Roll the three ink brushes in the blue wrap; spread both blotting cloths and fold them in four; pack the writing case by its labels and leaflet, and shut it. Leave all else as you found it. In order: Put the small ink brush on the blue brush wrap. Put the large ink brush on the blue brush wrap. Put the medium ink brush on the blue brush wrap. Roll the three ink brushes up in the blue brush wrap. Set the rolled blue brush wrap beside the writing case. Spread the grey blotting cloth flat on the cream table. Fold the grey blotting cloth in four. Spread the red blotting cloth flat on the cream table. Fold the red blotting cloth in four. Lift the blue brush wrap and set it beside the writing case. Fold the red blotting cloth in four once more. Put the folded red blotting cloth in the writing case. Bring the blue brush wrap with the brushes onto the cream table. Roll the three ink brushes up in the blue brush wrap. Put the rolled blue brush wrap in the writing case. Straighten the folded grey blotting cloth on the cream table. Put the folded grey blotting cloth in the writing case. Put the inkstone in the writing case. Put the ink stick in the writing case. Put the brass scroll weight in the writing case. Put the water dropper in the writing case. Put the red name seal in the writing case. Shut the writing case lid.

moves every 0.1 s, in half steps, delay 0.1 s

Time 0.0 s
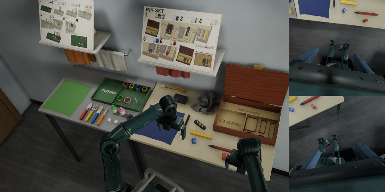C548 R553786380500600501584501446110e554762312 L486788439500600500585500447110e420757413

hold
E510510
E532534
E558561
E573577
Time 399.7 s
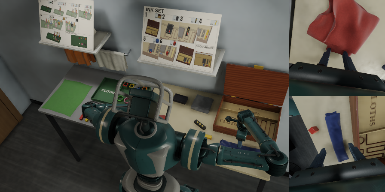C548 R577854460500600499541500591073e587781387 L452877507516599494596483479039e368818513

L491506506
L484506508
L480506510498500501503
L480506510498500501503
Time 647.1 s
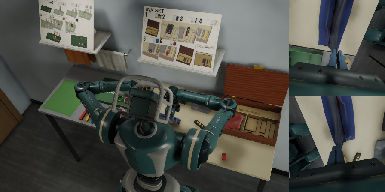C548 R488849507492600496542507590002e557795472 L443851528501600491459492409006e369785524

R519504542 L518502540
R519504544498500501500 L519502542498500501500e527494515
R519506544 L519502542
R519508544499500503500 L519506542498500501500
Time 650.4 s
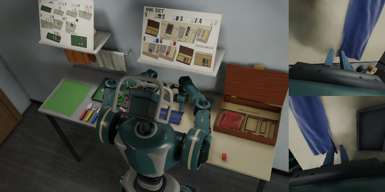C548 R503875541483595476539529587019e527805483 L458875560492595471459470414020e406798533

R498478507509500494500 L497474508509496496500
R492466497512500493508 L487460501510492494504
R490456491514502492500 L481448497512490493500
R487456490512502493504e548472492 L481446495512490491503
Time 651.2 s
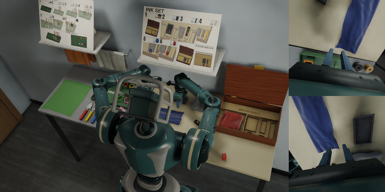C548 R500863541491599489542514590036e540798481 L453860561502599483466485407025e390790532

hold
hold
R487498494502500499503 L482492488502492499500
R472496489504500499509 L465482477505484496503e442484484
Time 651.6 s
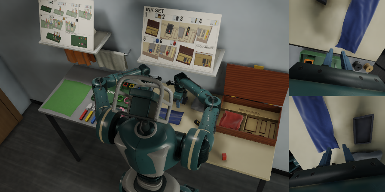C548 R500863541491599489542514590036e541798481 L453860561502599483466485407025e388789532

R461492483507500495500 L449474468508478493500e424478476
R457492483507498495506 L443470464508476493500
R452492482507498495500 L439468459506474493500
R450492481507498495504 L436466458505472492500
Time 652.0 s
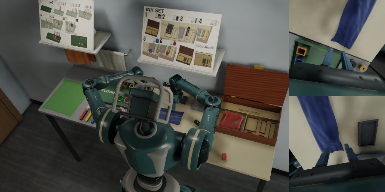C548 R492862537494600493541509591051e540797481 L443855554509599490481492402028e370785525

R452494482507500495500 L438468458505472492500
R453498484505500496504 L438468458503472492503
R456502487 L441468459503472492500
R457506489501500497503 L441468459502472493500
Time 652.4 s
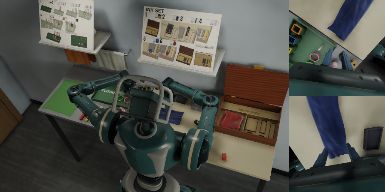C548 R482861534497600498541503591059e536797483 L430848546516599496501496400031e353784512

R457512489503500497500 L440468457500470494500
R458516491504500499503 L439468455498470494500
R460518492502500499500 L444470455498472494500
R463518493501500497500 L451474461500474494500
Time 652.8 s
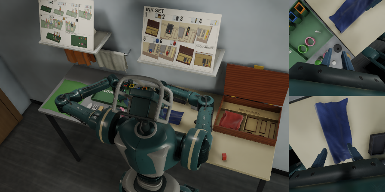C548 R473863532499600500542501591065e530799484 L417841536521598501522496403031e340783495

R472516494 L460478470500480494500
R480512497 L470484477498486494500
R489506500 L484492487497492499500
R496502500 L494498496
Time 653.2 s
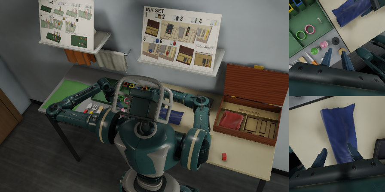C548 R468866531500600500541500591065e526800484 L410836531525597504535495407031e335782484

hold
L500500500500500500500
R500502500500500500503
R501514502e496498501
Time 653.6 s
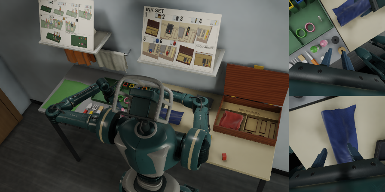C548 R467866531500600500541500591066e526801484 L409836530524597504536495407031e335782484

R501526504
R503534503
R501536502
R501536502
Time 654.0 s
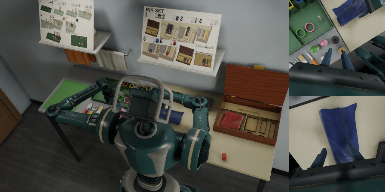C548 R468872531500600500541500591068e525803484 L409836530524597504536495407031e335782484

R500530500
R500524500
R500518500
R500510500
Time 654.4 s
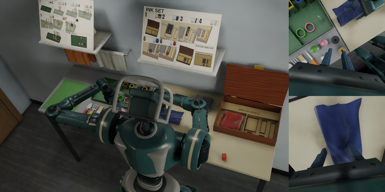C548 R468878532500600500541500591068e523806483 L409836530524597504536495407031e335782484

R500504500
hold
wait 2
R500502500500500500497
hold
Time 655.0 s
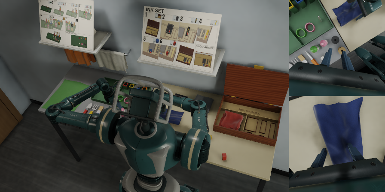C548 R468878532500600500541500591068e523806483 L409836530524597504536495407031e335782484

R500502500500500500497
hold
R499502498498500501497
hold
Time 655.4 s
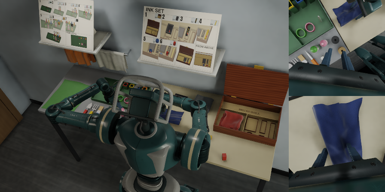C548 R468878532500600501541499591059e523806483 L409836530524597504536495407031e335782484

R500502500500500500497
hold
R500502500500500500497
hold
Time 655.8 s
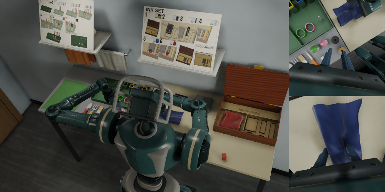C548 R468878532500600501541499591054e523806483 L409836530524597504536495407031e335782484

R499502498498500501497
hold
R499502498498500501497
hold
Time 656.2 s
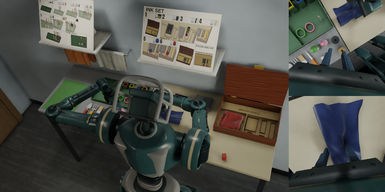C548 R468878532500600500541500591049e523806483 L409836530524597504536495407031e335782484

R500502500500500500497
hold
R500502500500500500497
hold
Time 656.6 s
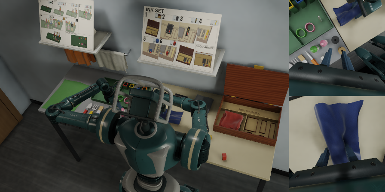C548 R468878532500600501541499591048e523806483 L409836530524597504536495407031e335782484

hold
hold
R502496499
R502490499
R503484501
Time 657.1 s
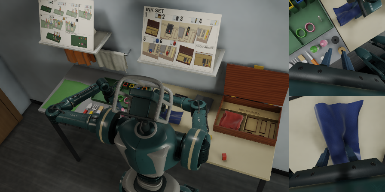C548 R468878531500600501541499591048e524805483 L409836530524597504536495407031e335782484

R502480499
R504478499
R504478499
R502482499
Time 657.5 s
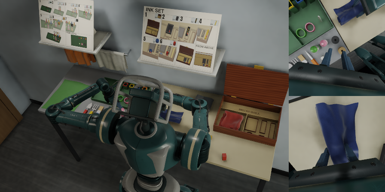C548 R469874531500600501541499591045e525803484 L409836530524597504536495407031e335782484

R502488499498500501497
hold
R501500502500500500500
R501500502502500499497
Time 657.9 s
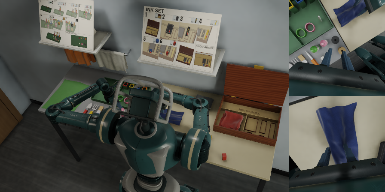C548 R469872531500600500541500591042e526803484 L409836530524597504536495407031e335782484

R500500500
R500500500500500500497
hold
R500500500500500500497
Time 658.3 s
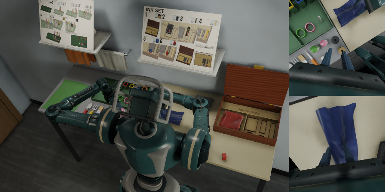C548 R469872531500600500541500591036e526803484 L409836530524597504536495407031e335782484

hold
R500500500500500500497
hold
R500500500500500500514
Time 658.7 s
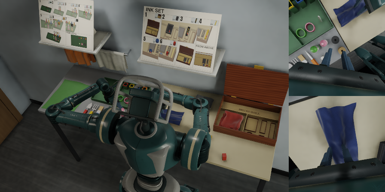C548 R469872531500600500541500591030e526803484 L409836530524597504536495407031e335782484

hold
R498500501500500500526
R497502499
R497502499500500500516
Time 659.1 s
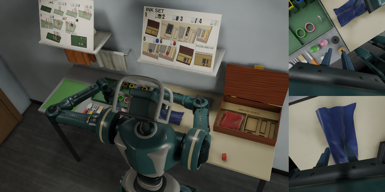C548 R469872531500600500541500591055e526803484 L409836530524597504536495407031e335782484

R497502499
R498502501
R498508501
R498514501
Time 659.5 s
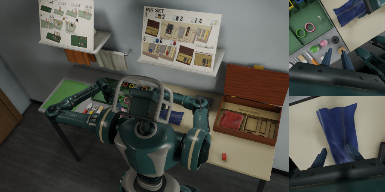C548 R468872531500600500541500591067e525803484 L409836530524597504536495407031e335782484

R498520501
R498522501
R498522501
R500518500
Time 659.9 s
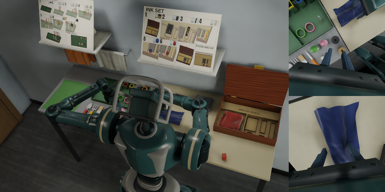C548 R468876532500600500541500591067e524806483 L409836530524597504536495407031e335782484

hold
R500504500
hold
hold
hold
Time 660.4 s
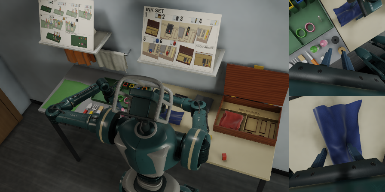C548 R468878532500600500541500591067e523806483 L409836530524597504536495407031e335782484

R500500500498500501495
hold
R500500500500500500495
hold
R500500500500500500495
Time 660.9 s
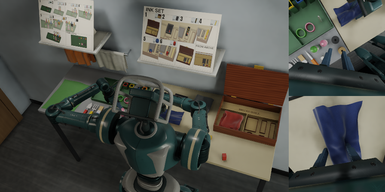C548 R468878532500600500541500591058e523806483 L409836530524597504536495407031e335782484

hold
R500500500500500500495
hold
R500500500500500500495
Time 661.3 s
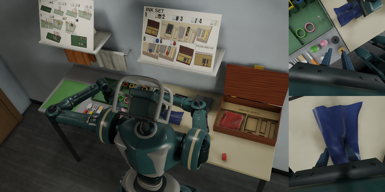C548 R468878532500600500541500591048e523806483 L409836530524597504536495407031e335782484

hold
R500502500500500500495
hold
R500502500500500500495
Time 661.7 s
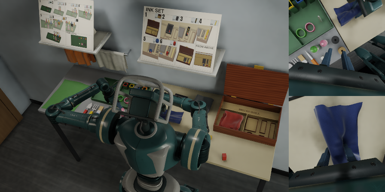C548 R468878532500600500541500591039e523806483 L409836530524597504536495407031e335782484

hold
hold
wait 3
R500500500500500500497
hold
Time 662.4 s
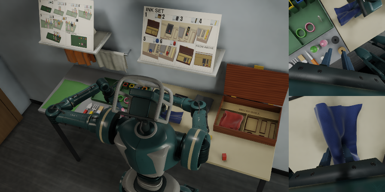C548 R468878532500600500541500591034e523806483 L409836530524597504536495407031e335782484

R500500500500500500497
hold
R500500500500500500497
hold
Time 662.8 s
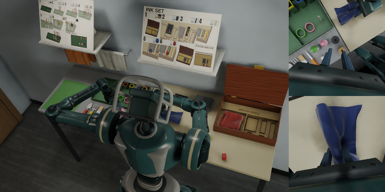C548 R468878532500600500541500591030e523806483 L409836530524597504536495407031e335782484

R500500500500500500497
hold
hold
hold
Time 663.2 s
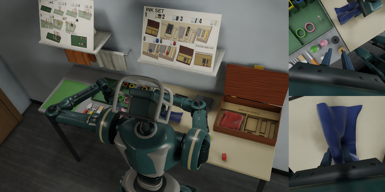C548 R468878532500600500541500591030e523806483 L409836530524597504536495407031e335782484

hold
hold
hold
hold
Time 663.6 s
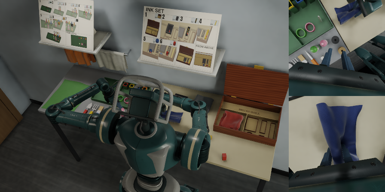C548 R468878532500600500541500591030e523806483 L409836530524597504536495407031e335782484

hold
hold
hold
hold
